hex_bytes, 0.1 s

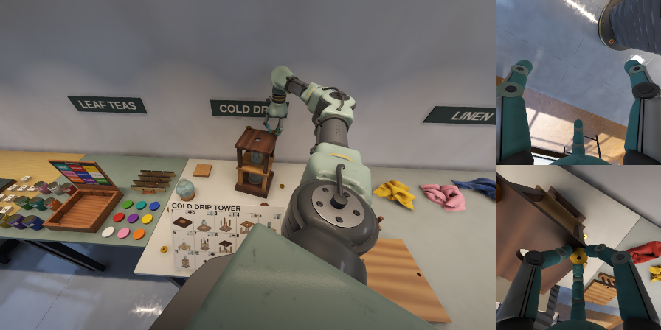R 134 436 703, 1 100 0, 99 -1 -14, 23, tips 0 -19 147, 17 10 146, -17 9 146. L -354 323 -495, 0 100 0, 55 0 84, 142, tips 0 82 147, 71 -41 147, -71 -41 147. Base. Head -57 43. Camera 774, 0 69 73, 100 0 0

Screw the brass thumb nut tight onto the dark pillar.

8008008007FF7FB7B8D4B8007E480881B80D8087E480E808800800800800800800000800800800800800800800800800800800800800800
